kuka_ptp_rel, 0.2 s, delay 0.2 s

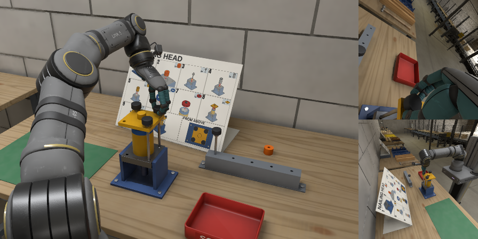R joints -39 64 -58 43 18 111 121, 528 79 222, 0 0 -100, -55 -84 0, 24, tips 13 20 105, 20 57 105, 5 57 105. Torso joints 568. Base. Camera -174 -268 605, 82 33 -47, 38 -92 0

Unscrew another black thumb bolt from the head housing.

PTP_REL {A1 -8.26, A2 -5.95, A3 -0.78, A4 13.43, A5 -6.18, A6 -14.02, A7 -12.37}
GRIP(7.3)
SET_thumb({thumb_x 0.6, thumb_y 8.4, thumb_z -1.8})
SET_index({index_x -0.4, index_y -5.0, index_z -1.1})
SET_middle({middle_x 0.0, middle_y 0.3, middle_z -1.2})
